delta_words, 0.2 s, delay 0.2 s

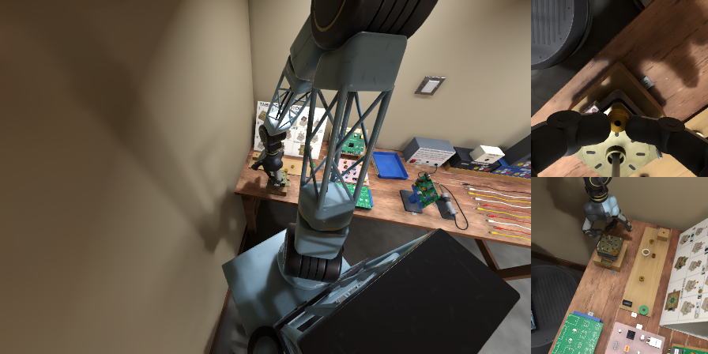R 27 709 539, 0 100 0, -55 0 84, 11, tips 0 -20 158, 30 94 177, 0 15 160, -30 94 177. Base. Camera 835, 0 80 60, 100 0 0

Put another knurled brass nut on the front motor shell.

R down 4 close 11t500504498i500500500m500494496r500500500 B500500500
